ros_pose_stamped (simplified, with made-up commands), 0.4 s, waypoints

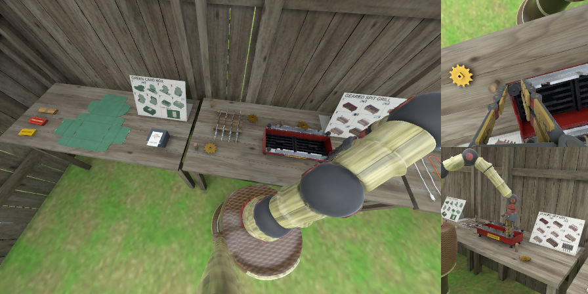R 258 -550 131, 0 0 -100, 55 84 0, 33. Base. Camera 38 172 923, 46 -8 -88, -18 -98 0
pose: {position: {x: 0.2578, y: -0.5496, z: 0.1311}, orientation: {x: -0.286, y: -0.958, z: -0.001, w: 0.001}}
gripper: {position: 0.0326}
base: {forward: 0.0000, left: 0.0000, turn_left: 0.000}

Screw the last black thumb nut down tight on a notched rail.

pose: {position: {x: 0.2579, y: -0.5501, z: 0.1321}, orientation: {x: -0.147, y: -0.989, z: -0.002, w: -0.002}}
base: {forward: 0.0000, left: 0.0000, turn_left: 0.001}
